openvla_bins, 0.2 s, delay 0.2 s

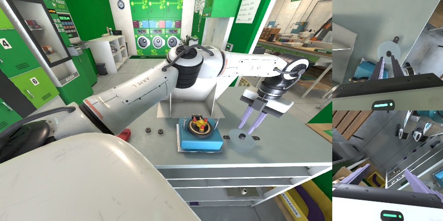R 466 216 28, 0 78 63, -67 -47 58, 128. L 343 75 477, 0 77 63, 56 52 -64, 26. Base. Head 48 39. Camera 1324, 0 -78 -63

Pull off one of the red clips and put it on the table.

128 128 128 128 128 128 255 97 112 126 128 128 128 51 128 128 128 128 128
